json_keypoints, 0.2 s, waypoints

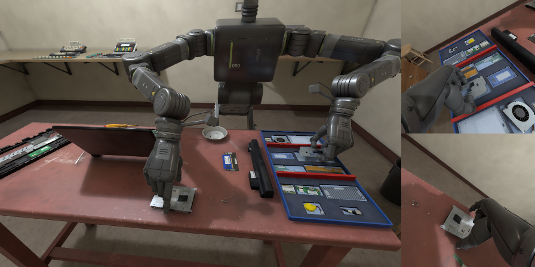R 682 -218 27, 2 0 -100, 100 -8 2, 59, tips 15 -4 125, 15 97 125, 6 43 74, -10 40 66, -22 39 60. L 488 205 23, -16 -25 -95, -99 1 16, 19, tips 16 -23 107, 17 -69 108, 6 -44 67, -10 -42 60, -21 -41 54. Base. Camera 976 -108 399, -84 -10 -54, -11 99 -2
{"right": {"points": [679.8, -218.3, 146.8, 642.7, -215.1, 26.1, 721.4, -221.2, 27.6], "thumb": [14.5, -3.8, 124.6], "index": [14.7, 97.1, 125.5], "middle": [6.3, 43.3, 73.9], "ring": [-10.1, 40.1, 65.8], "little": [-21.7, 38.9, 59.5]}, "left": {"points": [507.2, 235.4, 137.7, 468.7, 205.1, 26.4, 507.3, 204.7, 20.0], "thumb": [16.2, -22.7, 107.3], "index": [16.8, -69.3, 108.4], "middle": [6.4, -44.2, 67.4], "ring": [-10.4, -41.8, 59.6], "little": [-21.5, -40.8, 54.0]}, "base": [0.0, 0.0, 0.000]}

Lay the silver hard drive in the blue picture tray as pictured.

{"right": {"points": [679.8, -220.0, 139.6, 642.4, -216.5, 19.0, 721.0, -222.5, 20.2], "thumb": [14.6, -3.7, 124.6], "middle": [6.3, 43.9, 73.4], "ring": [-10.2, 40.2, 65.7], "little": [-21.4, 38.9, 59.5]}, "left": {"points": [507.2, 235.4, 137.7, 476.2, 205.1, 25.2, 499.9, 204.8, 21.3], "thumb": [16.0, -25.6, 106.3], "index": [17.0, -65.1, 107.0], "middle": [6.4, -44.3, 66.7], "ring": [-10.5, -41.7, 59.6], "little": [-21.0, -40.9, 54.1]}}
